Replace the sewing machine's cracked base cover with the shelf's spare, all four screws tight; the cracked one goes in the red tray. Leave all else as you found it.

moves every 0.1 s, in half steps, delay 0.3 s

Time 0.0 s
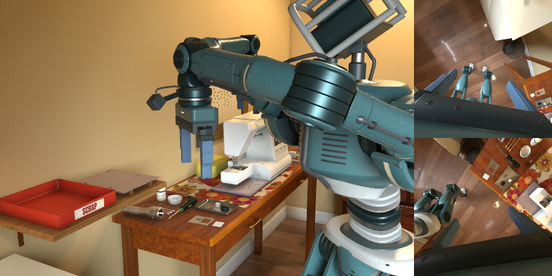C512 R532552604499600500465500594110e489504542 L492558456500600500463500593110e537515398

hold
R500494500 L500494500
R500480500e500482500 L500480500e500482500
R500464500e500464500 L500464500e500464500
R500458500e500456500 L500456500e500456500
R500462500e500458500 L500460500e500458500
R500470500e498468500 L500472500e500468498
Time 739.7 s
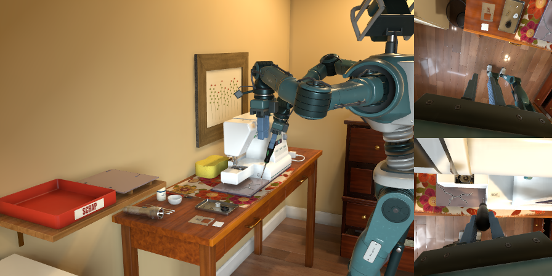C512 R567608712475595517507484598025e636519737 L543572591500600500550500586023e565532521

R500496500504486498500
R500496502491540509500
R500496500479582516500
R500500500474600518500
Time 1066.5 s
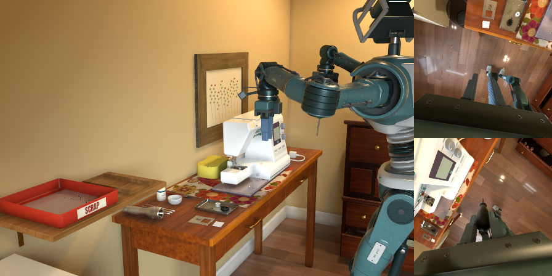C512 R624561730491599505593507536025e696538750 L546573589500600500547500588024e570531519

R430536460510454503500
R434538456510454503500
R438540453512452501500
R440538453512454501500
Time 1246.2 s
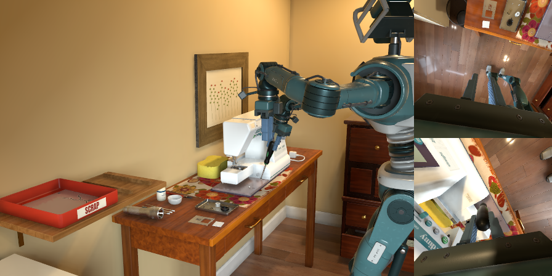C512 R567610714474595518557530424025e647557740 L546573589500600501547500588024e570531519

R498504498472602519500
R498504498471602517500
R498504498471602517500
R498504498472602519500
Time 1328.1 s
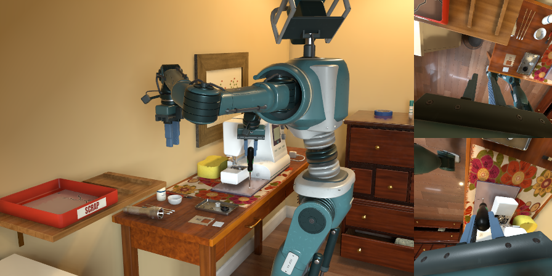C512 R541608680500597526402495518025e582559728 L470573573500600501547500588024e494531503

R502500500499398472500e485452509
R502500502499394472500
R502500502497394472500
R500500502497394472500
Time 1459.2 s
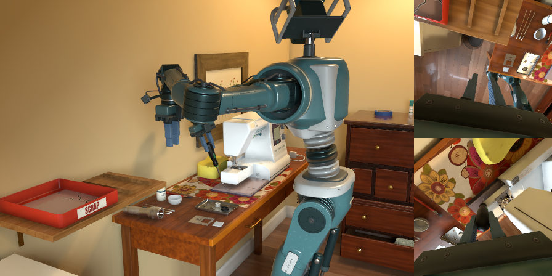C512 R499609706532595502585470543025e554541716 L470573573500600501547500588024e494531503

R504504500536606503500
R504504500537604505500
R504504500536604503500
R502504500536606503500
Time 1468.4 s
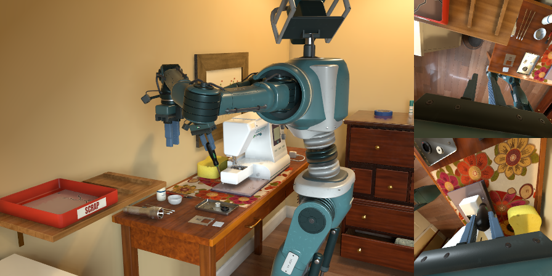C512 R499608705532595503413528540025e554539717 L470573573500600501547500588024e494531503

R500500500466396497500
R500500500466396497500
R502500502466396497500
R502498502464396497500
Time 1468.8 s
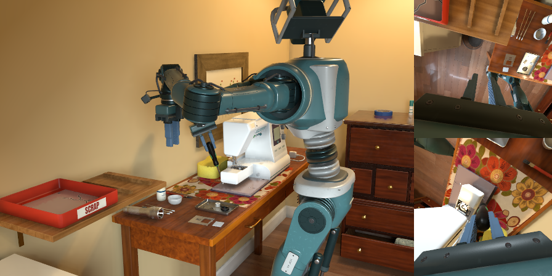C512 R500608705532595502410531469025e554539717 L470573573500600501547500588024e494531503

R500498502464396497500
R500500502464396497500
R500500500464396497500e500496500
R500500502466396497500
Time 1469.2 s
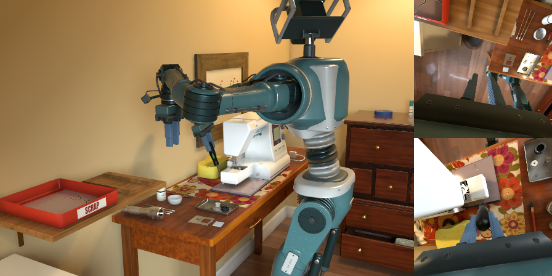C512 R500608706532595503470512405025e554540717 L470573573500600501547500588024e494531503

R498500502466396497500
R498500500464396497500
R498500500464398497500
R498500502464398497500
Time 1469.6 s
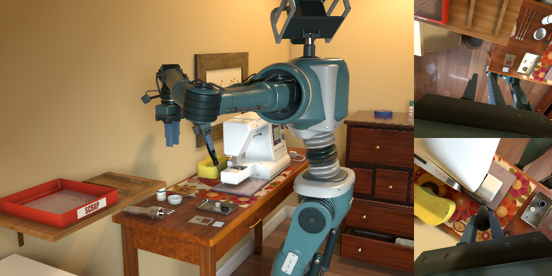C512 R500608706532595503546487412025e554540717 L470573573500600501547500588024e494531503

R498500502464396497500
R498500500466396497500
R498500498466396497500
R498500498464396497500
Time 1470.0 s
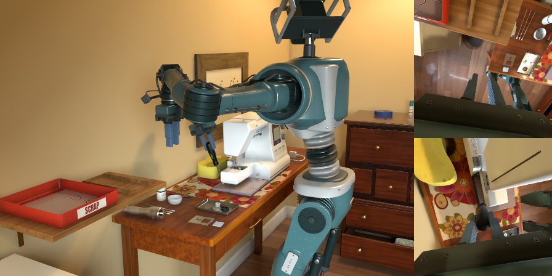C512 R499608706532595502592470476025e554541717 L470573573500600501547500588024e494531503

R498500500464396497500
R498500498464396497500
R498500498466396497500
R500500498466396497500
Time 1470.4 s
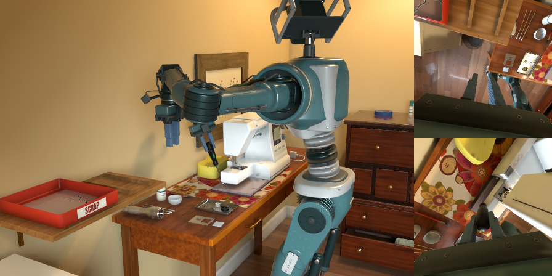C512 R499608706532595502584471546025e554541716 L470573573500600501547500588024e494531503

R500500498466402497500
R502504500480438498500
R502506500
R502506500
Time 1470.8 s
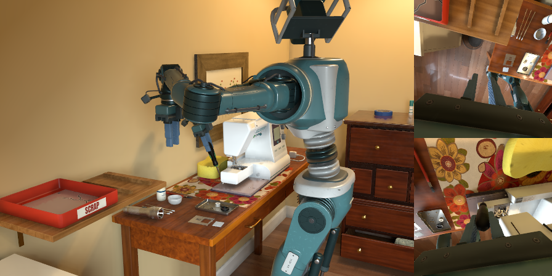C512 R499609706532595502516492598025e554542716 L470573573500600501547500588024e494531503

R502504500500500500500
hold
hold
R500504502514544501500
R500504502530588503500
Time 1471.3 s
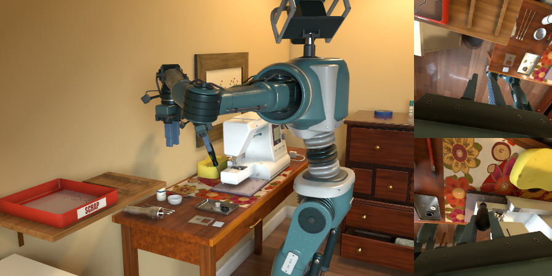C512 R499609706532595503506495600025e554542716 L470573573500600501547500588024e494531503

R502504502536604503500
R502504502536606503500e502494502
R502504504537606505500
R504504502537606505500
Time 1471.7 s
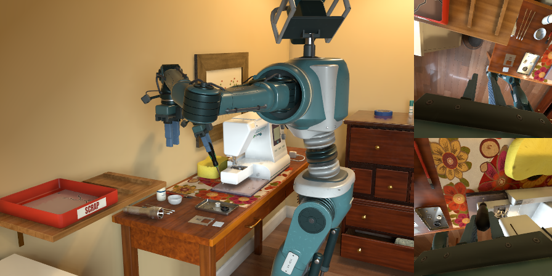C512 R499609706532595503545482587025e554542716 L470573573500600501547500588024e494531503

R504504502536606503500
R502504502536606503500
R502504502536606503500
R504504502536606503500
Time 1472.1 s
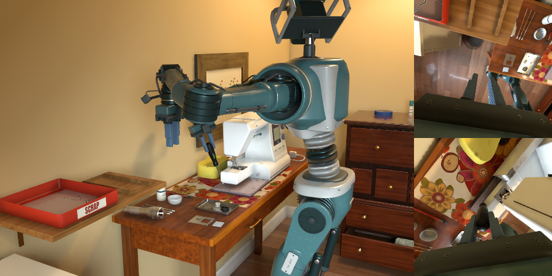C512 R499609706532595503592469523025e554541717 L470573573500600501547500588024e494531503

R504504500536606503500
R502504500536606503500
R502504500536606503500
R502504500536606503500
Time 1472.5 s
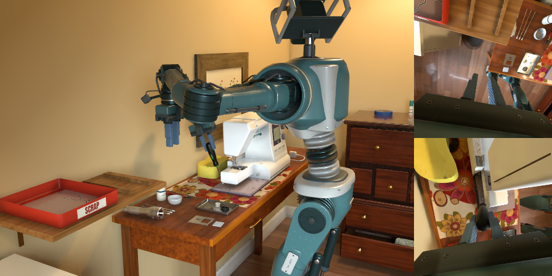C512 R500609706532595502579475444025e554541717 L470573573500600501547500588024e494531503

R502504500536606503500e498494500
R502504500536606503500
R502504500536606503500
R502504500536604503500
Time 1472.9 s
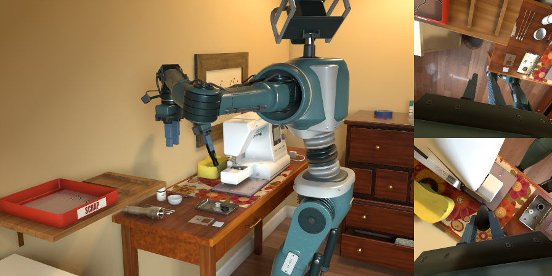C512 R500609706532595502515498401025e554540717 L470573573500600501547500588024e494531503

R502506500536604503500
R500506500536606503500
R500506500536606503500
R500506500536604503500
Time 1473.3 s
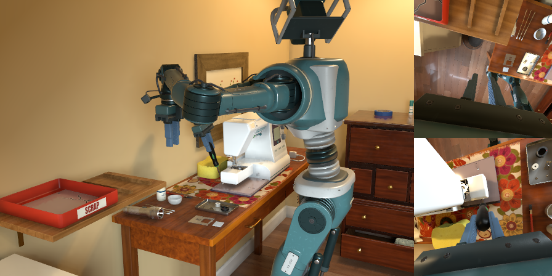C512 R500609706532595502449519416025e554540717 L470573573500600501547500588024e494531503

R500506500536604503500
R500506502536606503500
R500506502536606503500
R500506502536606503500
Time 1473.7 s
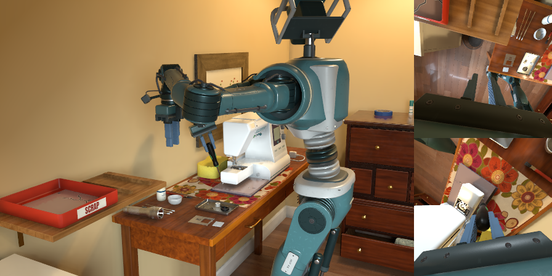C512 R499609705532595503405532494025e554539716 L470573573500600501547500588024e494531503

R502506502536606503500e500492500
R502504502532598503500
R502500502520560502500
R500498502506516499500
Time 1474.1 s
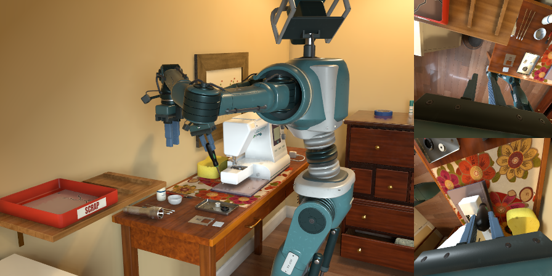C512 R499609705532595502431521570025e553538716 L470573573500600501547500588024e494531503

R500496500488462497500
R502496500474418496500
R502498500466398497500
R500500500464396497500
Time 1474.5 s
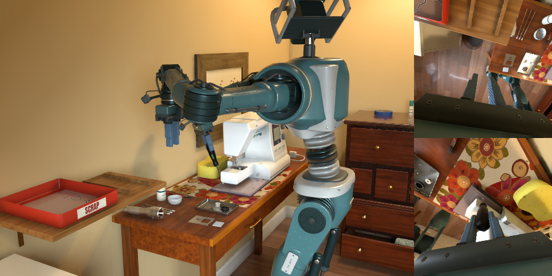C512 R499609706531595502456512589025e553538716 L470573573500600501547500588024e494531503

R500500498466396497500
R500498498466396497500
R500498500464396497500
R502500502464398497500
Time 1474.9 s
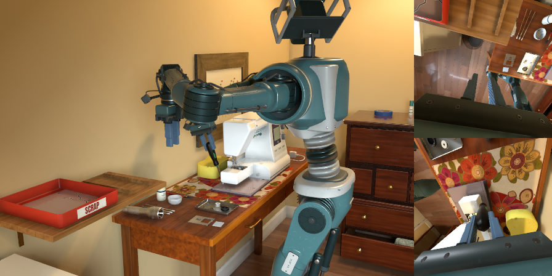C512 R500609706532595502409530530025e554539716 L470573573500600501547500588024e494531503

R502500502464398497500
R502498500464396497500
R500498500466396499500
R500500502466396499500
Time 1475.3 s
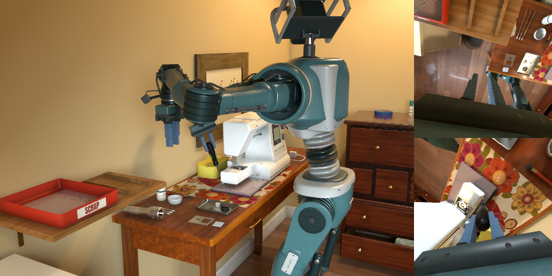C512 R500608706532595502418529451025e554539717 L470573573500600501547500588024e494531503

R500500502464396497500
R500500502463396495500
R500500500464396497500
R498500500466396497500
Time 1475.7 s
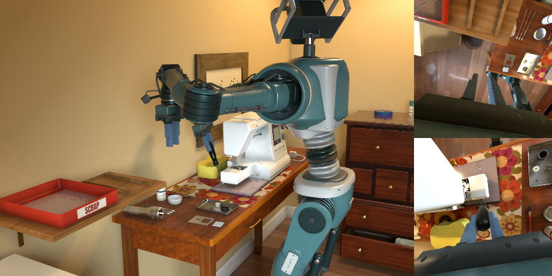C512 R500608706531595503479509403025e555540717 L470573573500600501547500588024e494531503

R498500502466396497500
R498500502464396497500
R498500502464396497500
R498500502464396497500
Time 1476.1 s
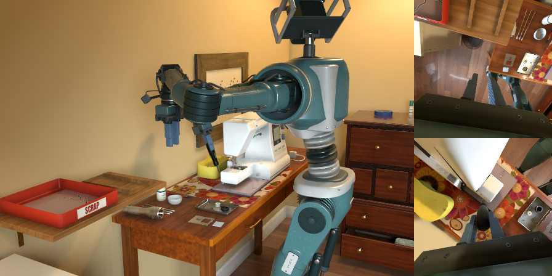C512 R500608706532595502546487412025e554541717 L470573573500600501547500588024e494531503

R498500500464396497500
R498500498464396497500
R498500498466396497500
R500500498466396497500
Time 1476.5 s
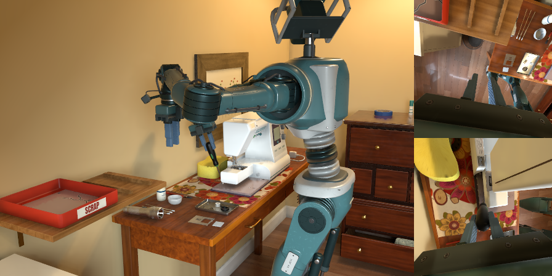C512 R499608706532595502594469486025e554541717 L470573573500600501547500588024e494531503

R500500498464396497500
R498500500464396497500
R498500500466396497500
R500500498468402497500
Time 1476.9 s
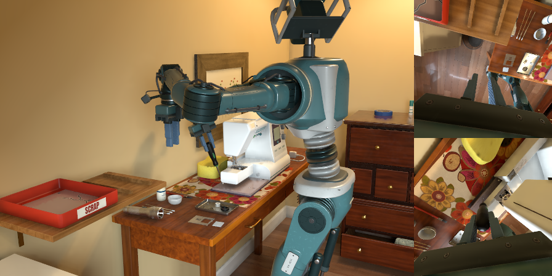C512 R499609706532595503579472555025e554542716 L470573573500600501547500588024e494531503

R502504498480438498500
R502506498
R502506500
R500504502500500500500
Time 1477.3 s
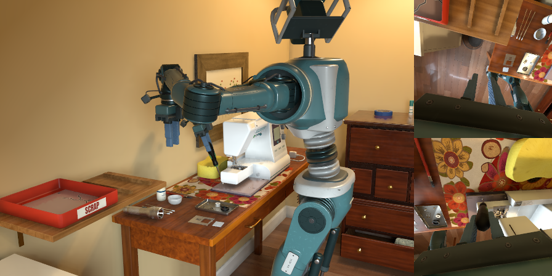C512 R499609706532595503516492598025e554542716 L470573573500600501547500588024e494531503

hold
hold
R502504502516544503500e504494504
R502504502530588503500
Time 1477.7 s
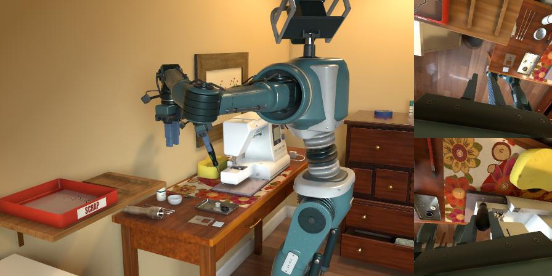C512 R499609706532595502506495600025e554542716 L470573573500600501547500588024e494531503

R502504504534604503500
R502504502536606503500
R502504502536606503500
R502504502536604503500
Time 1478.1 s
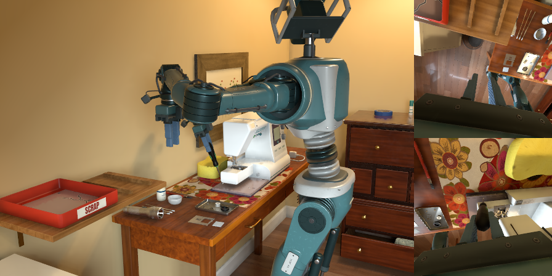C512 R499609706532595502546483587025e554542716 L470573573500600501547500588024e494531503

R502504502536606503500
R504504502536606503500
R504504502536606503500
R504504500536606503500
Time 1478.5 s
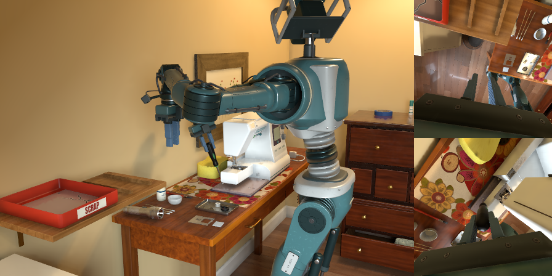C512 R499609706532595502592468524025e554541716 L470573573500600501547500588024e494531503

R504504500536604503500
R502504500536604503500e498492500
R502504500536606503500
R502504500536606503500
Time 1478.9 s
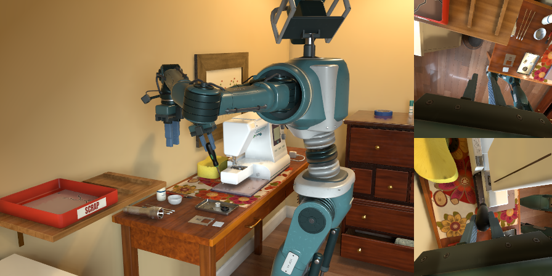C512 R500609706532595502579475444025e554541717 L470573573500600501547500588024e494531503

R502504500536604503500
R502504500536604503500
R502506500536606503500
R502506500536606503500
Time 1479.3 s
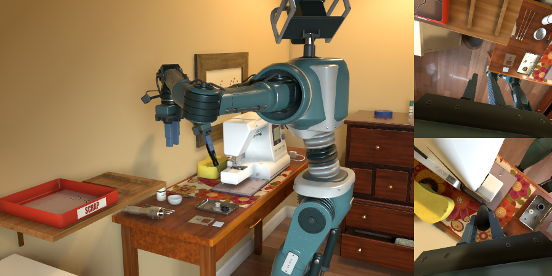C512 R500609706532595502515498401025e554540717 L470573573500600501547500588024e494531503

R502506500536606503500
R502506500536604503500
R500506500536604503500
R500506500536604503500
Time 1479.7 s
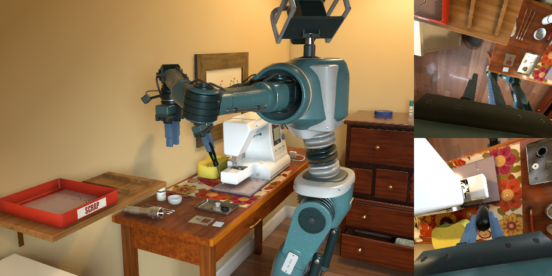C512 R500609705532595502441522423025e554540717 L470573573500600501547500588024e494531503

R500506502536606503500
R500506502536606503500
R500506502536604503500
R500506502536604503500e502490500
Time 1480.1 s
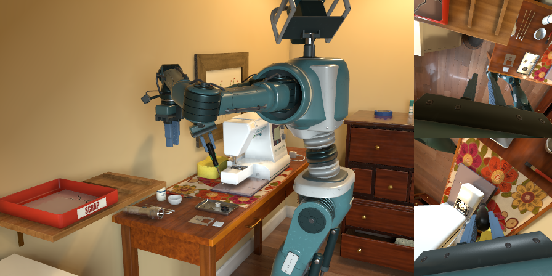C512 R499609705532595503405532494025e554540716 L470573573500600501547500588024e494531503

R502506504536606503500
R502504504534598503500
R500500502522560502500
R500498502506516499500
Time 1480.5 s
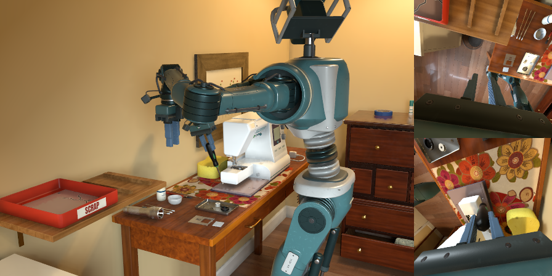C512 R499609705532595502425523562025e553539716 L470573573500600501547500588024e494531503

R502496502486462499500
R502496500472418499500
R500498498468398497500
R500500498466396497500
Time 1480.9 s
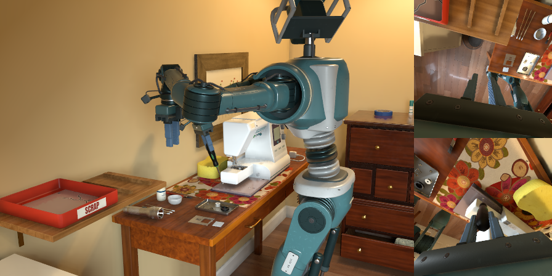C512 R499609706531595502460511591025e553538716 L470573573500600501547500588024e494531503

R500500498466396497500
R502498500466396497500
R502498500464396497500
R500500502464396497500
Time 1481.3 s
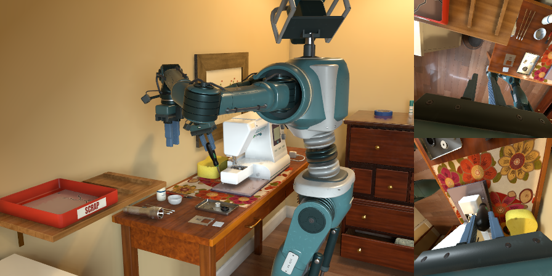C512 R499609705532595502409529531025e554539717 L470573573500600501547500588024e494531503

R500500502466396497500
R502500500466396497500
R502498500464396497500
R500498502464396497500
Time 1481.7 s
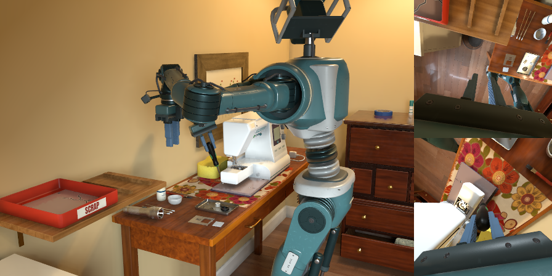C512 R500609706531595502418528450025e554540717 L470573573500600501547500588024e494531503

R500500502464396497500
R500500502466396497500
R500500502466396497500
R498500502464396497500
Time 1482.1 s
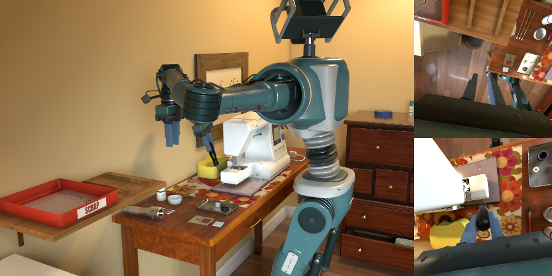C512 R500608706532595502480509402025e554540717 L470573573500600501547500588024e494531503

R498500502464396497500
R498500500464396497500
R498500500466396497500
R498500500466396497500
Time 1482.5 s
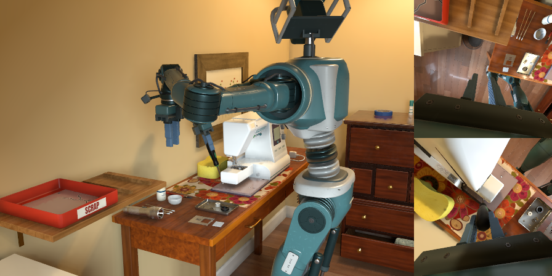C512 R500608706532595502546487412025e554541717 L470573573500600501547500588024e494531503

R498500500464396497500
R498500500464398497500
R498500500464396497500
R498500498466396497500
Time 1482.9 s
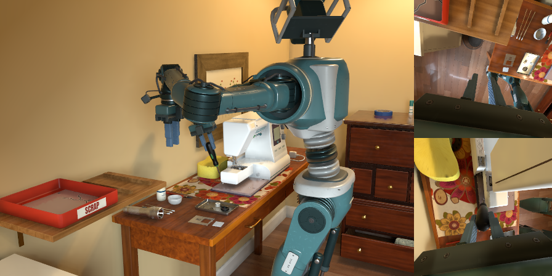C512 R499609706532595503592470476025e554541717 L470573573500600501547500588024e494531503

R500500498466396497500
R500500498466396497500
R500500498464396497500
R498500498466402497500
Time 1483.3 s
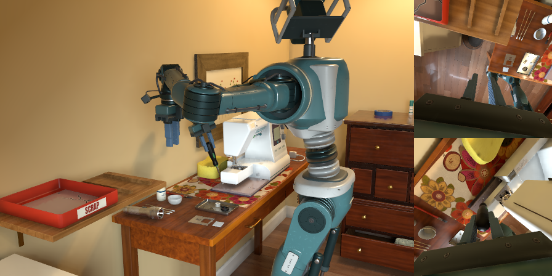C512 R499609706531595502573474563025e554542716 L470573573500600501547500588024e494531503

R500504500480440498500
R502506500494478499500
R502506500
hold
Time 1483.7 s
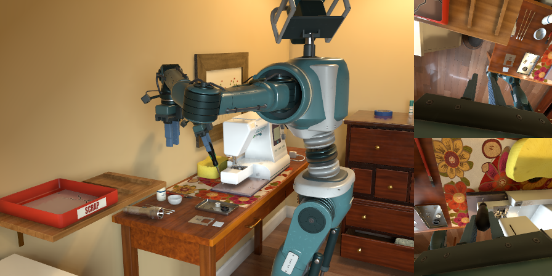C512 R499609706532595502510494599025e554542716 L470573573500600501547500588024e494531503

hold
R502504502514544503500
R502504502530588503500
R502504502536604503500e502496502
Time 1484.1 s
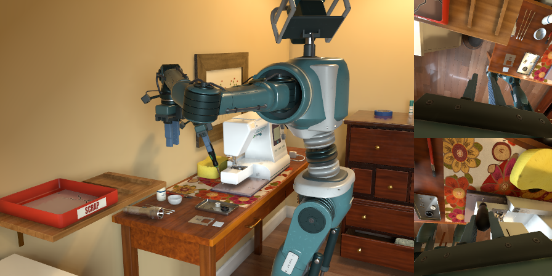C512 R499609706532595503506495600025e554542716 L470573573500600501547500588024e494531503

R502504502536606503500
R502504502536606503500
R502504502536606503500
R504504502536606503500
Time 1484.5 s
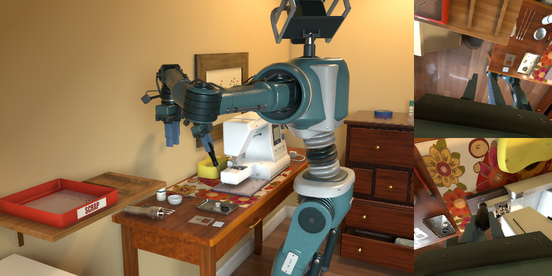C512 R499609706532595503561477576025e554542716 L470573573500600501547500588024e494531503

R504504502537606505500
R504504502536606503500
R502504502536606503500
R502504500536606503500
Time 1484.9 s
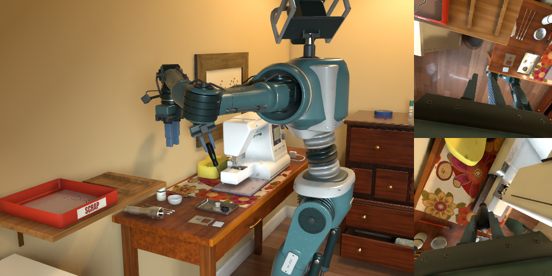C512 R499609706532595502595468503025e554542717 L470573573500600501547500588024e494531503

R504504500536606503500e500494502
R504504500536606503500
R502504500536606503500
R502504500536606503500
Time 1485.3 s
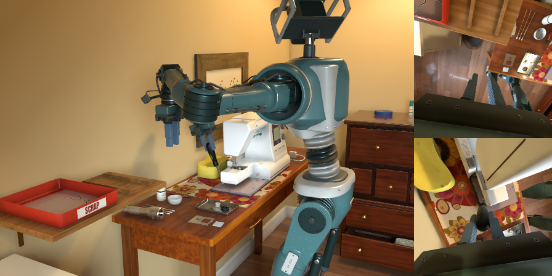C512 R500609706532595502567479428025e554541717 L470573573500600501547500588024e494531503

R502504500536606503500
R502504500536604503500
R502506500536604503500
R502506500536606503500
